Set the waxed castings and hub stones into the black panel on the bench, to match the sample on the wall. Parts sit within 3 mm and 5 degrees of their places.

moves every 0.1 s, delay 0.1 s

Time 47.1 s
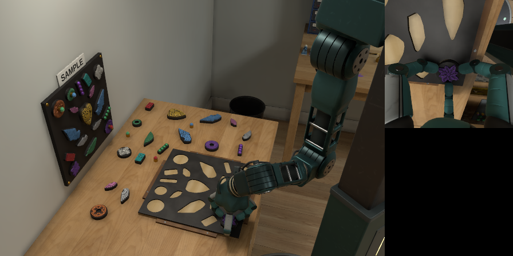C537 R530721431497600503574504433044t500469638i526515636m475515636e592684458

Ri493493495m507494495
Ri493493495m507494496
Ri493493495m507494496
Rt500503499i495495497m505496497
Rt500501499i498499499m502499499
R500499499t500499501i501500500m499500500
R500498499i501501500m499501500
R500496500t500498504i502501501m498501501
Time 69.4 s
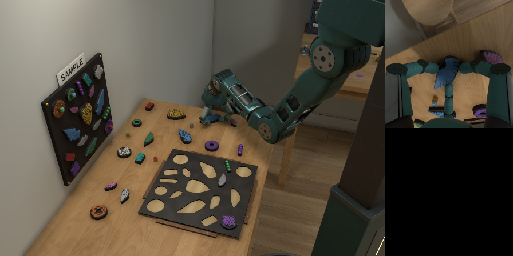C537 R523724559498600505535505406045t500469637i526515637m473515637e567676486

Rt500506499i494496496m506496497
Rm505497497
Rt500507495i493495497m506496497
R500499500t500507494i493495497m506496497
R500493500i493495497m506495497
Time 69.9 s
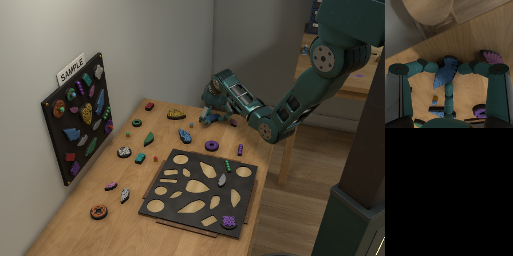C537 R523724559498600505535506406043t500468638i524514636m475515636e567676486

R500484499i494495497m506495497
R498475492500499500500t500507497i495496497m505495497
R496471481i495496497m505495497
R493479461500499500500i496495497m505495497
R491490444500498499500i496495497m505495497
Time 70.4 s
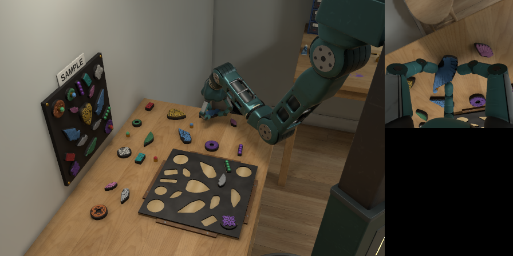C537 R522715556497600505536506407042t500468637i523513636m475514636e567676485

R489498435t500507496i496495497m504494497
R488499434499498500500i496495497m504494497
R489500435499498500500i496495497m504494497
R489501435499498500500i497495498m504494497
R489501434499498500500i497495498m504494497
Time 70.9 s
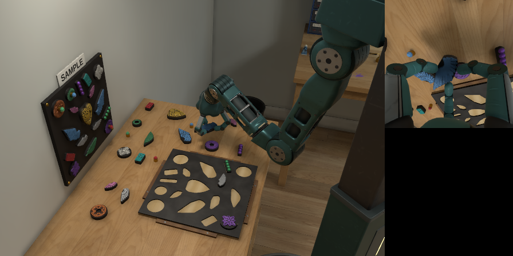C537 R517712525497600506539506408042t500468637i523513636m475514636e572682468

R488501434499498500500i497495498m504494497
R488501434499498500500i497495497m503493497
R488501435499498500500i497495497m503493497
R488500434499498500500i497495498m503493497
R488500434499498500500i498495498m503493497
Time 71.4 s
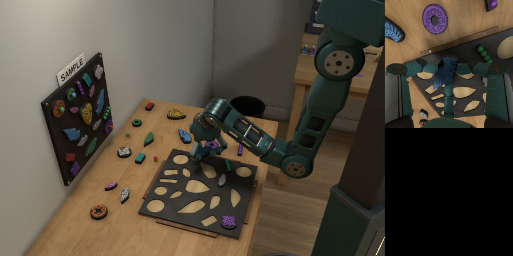C537 R512712492497600506542506409042t500468637i523513636m475514636e579684457

R488501434499498500500i498494498m503493497
R489501435499498500500i498494498m503493497
R489501440499498499500i498494498m503493497
R490502446499498499500i498494498m503493497
R492507458i498494498m503493497
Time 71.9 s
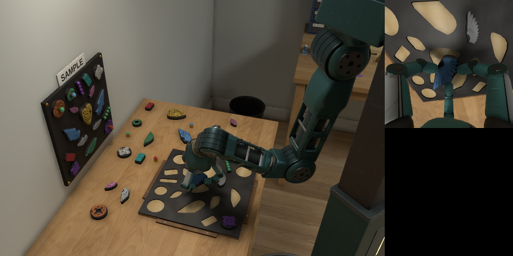C537 R507712459497600506545507411042t500468637i523513636m475514636e575684452

R495511471499499500500i498494498m503493497
R497512485i498494498m503493497
R499510494i498494498m503493497
Ri498494498m503493497
R500502500i498494498m503493497
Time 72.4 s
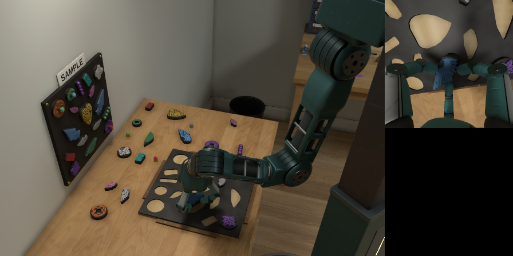C537 R505717446497600505546506411042t500468637i523513636m475514636e572683449

Ri498494498m503493497
R500500500i498494498m503493497
Ri498494498m503493497
Ri498494498m503493497
Ri498494498m503493497
Ri498494498m503493497
Ri498494498m503493497
Ri498494498m503493497
Ri498494498m503493497
R501504498501502500500i498494498m503493497
R502507496502504500500i499494498m503493497
R502508496i499494498m503493497
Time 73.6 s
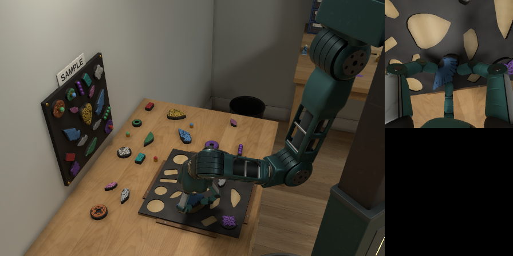C537 R505718446497600505545506411042t500468637i523513636m475514636e573683449

R501507499i499494498m503493497
R501507500i499494498m503493497
R500505500i499494498m503493497
R500502500i499494498m503493497
Ri499494498m503493497
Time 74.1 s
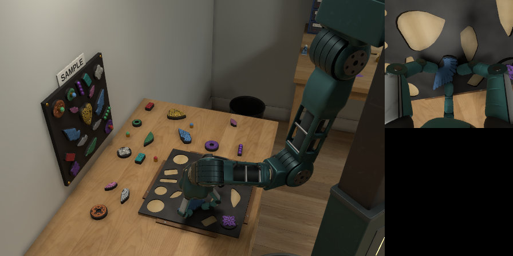C537 R505722445498600507543507410042t500468637i523513636m475514636e573683449

R500500500i499494498m503493497
Ri499494498m503493497
Rt500506497i499496499m503495498
Rt500502499i500498499m501498499
R500499500t500500501i501500500m499500500
R500498500t500498502i501501500m499501500
R500497500t500498502i502501500m498501500
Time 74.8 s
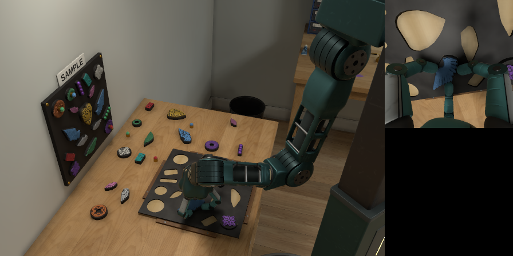C537 R505722445498600507543507410042t500467637i523513636m475514636e573683449

R500491500t500497504i504502500m496502502
R499484502499501500500t500499501i505503503m496502503
R491481510499506502500t500501499i505503503
R480483520498512505500
R464487526496519512500
